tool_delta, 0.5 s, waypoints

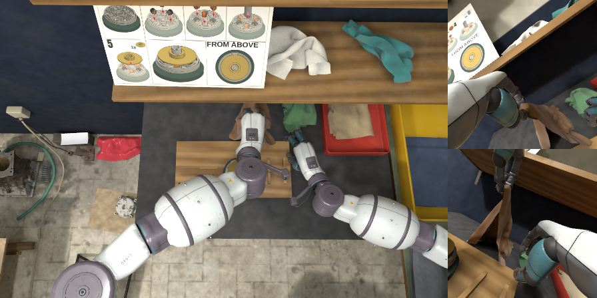R 243 1124 303, -24 83 50, -10 -54 84, 43, tips 21 26 153, 30 90 155, 6 90 154. L 92 968 336, 0 91 42, 0 42 -91, 0, tips 21 -49 151, 29 -67 154, 5 -65 152. Base. Camera 1209, 0 97 26, 100 0 0

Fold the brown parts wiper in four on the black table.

R500500500500500500501t500500500i501500500m500500500 L509495480516500500500t502484494i500511496m500503498 B500500500
